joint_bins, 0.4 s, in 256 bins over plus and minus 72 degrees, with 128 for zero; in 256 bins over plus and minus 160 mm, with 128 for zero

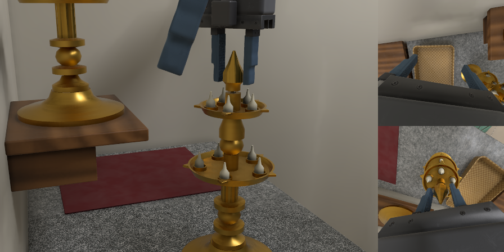R joints 72 41 -87 115 74 -88 -149, 665 -102 1096, 0 0 -100, -68 73 0, 42. L joints 51 33 -51 109 42 -102 41, 803 142 1155, 35 5 -93, -19 -97 -13, 110. Torso joints 916. Base. Camera 876 545 1205, -20 -94 -27, -98 21 0

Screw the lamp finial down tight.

128 128 128 128 128 128 128 10 128 128 128 128 128 128 128 255 128 128 128 128
